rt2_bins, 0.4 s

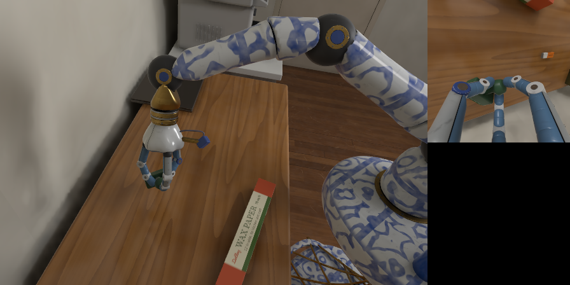R 409 487 116, -29 23 -93, -21 93 30, 20, tips 0 -17 147, 15 9 146, -17 11 147. Camera 17 677 673, 55 -46 -70, -57 -81 9

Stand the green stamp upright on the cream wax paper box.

0 95 103 142 135 184 142 246 128 128 128 128 128 128 128 128 128
